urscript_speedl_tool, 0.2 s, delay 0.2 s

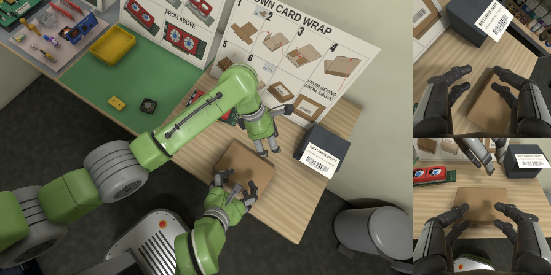R 98 624 98, 43 67 61, 83 -3 -55, 45, tips 19 -30 147, 18 31 147, -18 31 147, -18 -31 146. L 198 618 215, 49 84 -23, -4 -23 -97, 37, tips 18 27 146, 18 -26 146, -18 -31 146, -18 26 146. Base. Camera 717, 2 94 35, 100 -2 0

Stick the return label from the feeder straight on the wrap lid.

speedl(in_tool([0.021, 0.073, 0.006, 0.05, -0.07, -0.69]), a=5) # right
rq_move(210) # right
set_thumb([0.000, 0.011, -0.002]) # right
set_index([0.000, -0.016, -0.002]) # right
set_middle([0.000, -0.013, -0.002]) # right
set_ring([0.000, 0.000, 0.000]) # right
speedl(in_tool([0.052, -0.022, 0.006, 0.04, 0.15, 0.10]), a=5) # left
rq_move(214) # left
set_thumb([0.000, -0.014, -0.006]) # left
set_index([0.000, 0.022, -0.007]) # left
set_middle([0.000, 0.034, -0.007]) # left
set_ring([0.000, -0.022, -0.007]) # left
set_base([0.000, 0.000, 0.00])
